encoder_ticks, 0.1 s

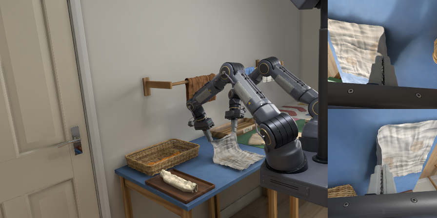R joints -15 55 -34 73 31 74 70, 538 -151 130, -21 41 -89, -98 -5 21, 2. L joints -28 58 -34 72 26 70 86, 536 67 132, -20 -26 -94, 98 -2 -20, 2. Torso joints 524. Base. Camera -476 1191 631, 76 -62 -20, -64 -76 -9
1873,2670,1666,2875,2401,2895,2849,2,1729,2708,1662,2869,2347,2846,3022,2,524,0,0,2048

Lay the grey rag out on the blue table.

1873,2670,1666,2875,2401,2895,2849,4,1729,2708,1662,2868,2347,2847,3022,3,524,0,0,2048
